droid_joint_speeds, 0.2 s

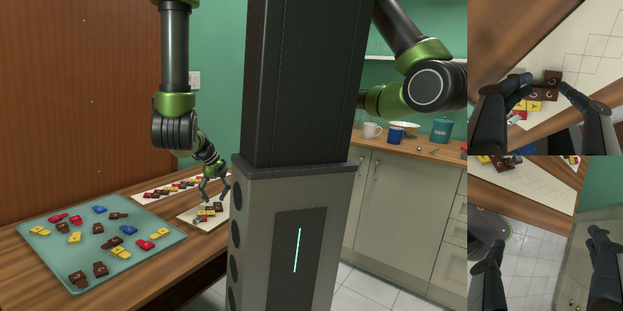R joints -8 -56 141 19 -85 30, 202 -179 244, 56 0 -83, 72 -49 48, 126, tips 0 -75 146, 12 74 147, -12 74 147. L joints -20 -11 88 41 -72 90, 342 54 55, 0 0 -100, -14 -99 0, 39, tips 0 29 146, 12 -27 147, -12 -27 147. Torso joints 827. Base. Camera -675 320 570, 90 -30 -31, -30 -95 5

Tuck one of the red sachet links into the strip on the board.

[0.01, 0.00, 0.00, 0.00, -0.01, -0.01, 0.00, 0.000, 0.000, 0.000, 0.000, 0.000, 0.000, 0.000, 0.000, 0.000, 0.82, -0.18, 0.27, -0.02, -0.43, -0.37, 0.69, 0.000, 0.000, 0.000, 0.000, 0.000, 0.000, 0.000, 0.000, 0.000, 0.000, 0.000, 0.000, 0.00]
